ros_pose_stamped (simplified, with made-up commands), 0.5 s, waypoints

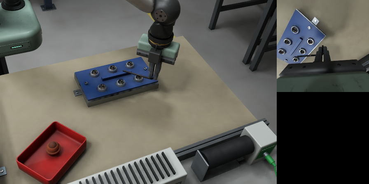R 539 459 84, 1 -1 -100, 68 73 0, 4. Camera 1154 51 751, -60 36 -71, 42 90 9
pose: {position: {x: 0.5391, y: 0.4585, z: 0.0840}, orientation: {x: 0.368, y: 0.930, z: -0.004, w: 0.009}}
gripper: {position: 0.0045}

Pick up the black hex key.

pose: {position: {x: 0.5244, y: 0.4043, z: 0.0853}, orientation: {x: 0.058, y: 0.991, z: -0.009, w: 0.122}}
gripper: {position: 0.0000}
